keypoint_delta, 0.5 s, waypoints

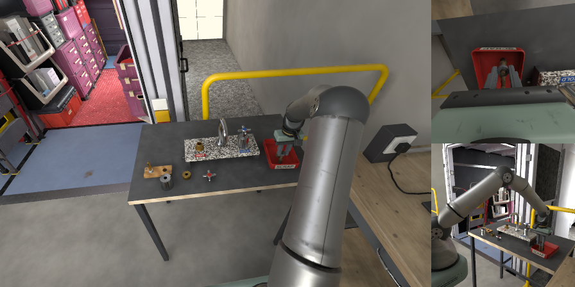R 300 663 626, 0 100 1, -99 0 -13, 24. Base. Head -8 44. Camera 736, 0 70 72, 100 0 0

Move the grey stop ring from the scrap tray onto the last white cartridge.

R470371498476500495523500501 B500500500
